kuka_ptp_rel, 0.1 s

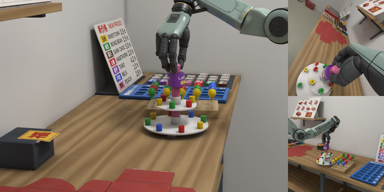R joints 22 36 78 41 -112 -79, 651 -100 1060, 0 1 -100, 30 96 1, 34, tips 19 30 149, 31 83 150, 9 82 150, -13 48 80. Torso joints 777. Base. Camera 317 1330 1324, 28 -93 -24, -96 -29 -2

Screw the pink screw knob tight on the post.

PTP_REL {A1 -0.06, A2 0.02, A3 0.14, A4 -0.24, A5 -0.16, A6 0.53}
GRIP(25.0)
SET_thumb({thumb_x 0.0, thumb_y 2.0, thumb_z 0.0})
SET_index({index_x 0.0, index_y -2.0, index_z 0.0})
SET_middle({middle_x 0.0, middle_y -2.0, middle_z 0.0})
